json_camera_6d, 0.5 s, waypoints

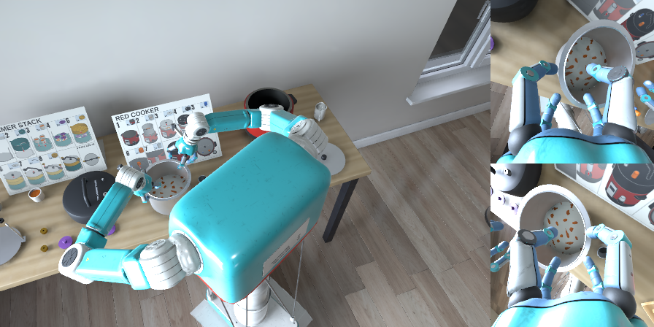R -262 -18 1455, -44 57 70, 90 22 38, 59, tips 0 -37 123, 36 0 123, 0 36 123, -37 0 123. L -375 92 1385, -1 20 98, -10 -97 20, 59, tips 0 36 123, 37 0 123, 0 -36 123, -36 0 123. Base. Camera 1356, -1 -59 -80
{"right": {"position": [-0.262, -0.018, 1.455], "rotation": [-0.060, -0.791, 0.609, 0.898, 0.223, 0.378], "gripper": 0.059, "thumb": [0.000, -0.037, 0.123], "index": [0.036, 0.000, 0.123], "middle": [0.000, 0.036, 0.123], "ring": [-0.037, 0.000, 0.123]}, "left": {"position": [-0.375, 0.092, 1.385], "rotation": [-0.995, 0.093, -0.034, -0.098, -0.974, 0.202], "gripper": 0.059, "thumb": [0.000, 0.036, 0.123], "index": [0.037, 0.000, 0.123], "middle": [0.000, -0.036, 0.123], "ring": [-0.036, 0.000, 0.123]}, "base": [0.000, 0.000, 0.000]}

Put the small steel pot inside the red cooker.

{"right": {"position": [-0.257, 0.003, 1.498], "rotation": [-0.060, -0.791, 0.609, 0.898, 0.223, 0.379], "gripper": 0.045, "thumb": [0.000, -0.029, 0.122], "index": [0.027, 0.000, 0.121], "middle": [0.000, 0.026, 0.121], "ring": [-0.027, 0.000, 0.121]}, "left": {"position": [-0.371, 0.121, 1.424], "rotation": [-0.995, 0.092, -0.035, -0.097, -0.975, 0.201], "gripper": 0.054, "thumb": [0.000, 0.034, 0.123], "index": [0.034, 0.000, 0.123], "middle": [0.000, -0.034, 0.123], "ring": [-0.034, 0.000, 0.123]}, "base": [0.000, 0.000, -0.001]}
